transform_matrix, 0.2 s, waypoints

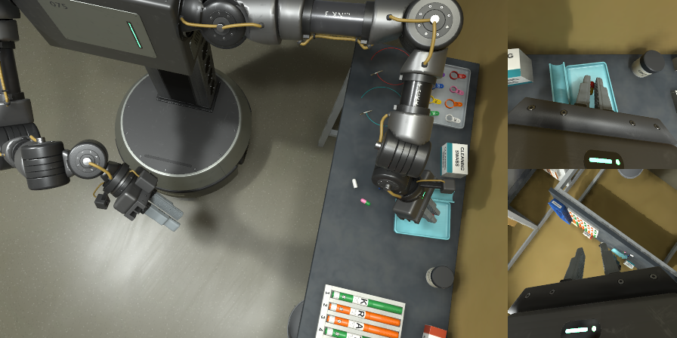R 469 238 149, 31 84 -45, -68 -14 -72, 30. L 311 793 44, 18 68 -71, 97 -26 0, 9. Camera 568 431 1085, -25 -6 -97, -23 97 0
right matrix: 0.667 -0.677 0.312 0.469 -0.530 -0.136 0.837 0.238 -0.525 -0.723 -0.450 0.149; gripper: 0.030
left matrix: 0.187 0.965 0.182 0.311 0.682 -0.261 0.684 0.793 0.707 -0.004 -0.707 0.044; gripper: 0.009

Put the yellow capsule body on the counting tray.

right matrix: 0.667 -0.676 0.312 0.469 -0.529 -0.136 0.838 0.238 -0.525 -0.724 -0.448 0.150
left matrix: 0.188 0.965 0.182 0.310 0.682 -0.261 0.683 0.793 0.707 -0.004 -0.707 0.035; gripper: 0.007
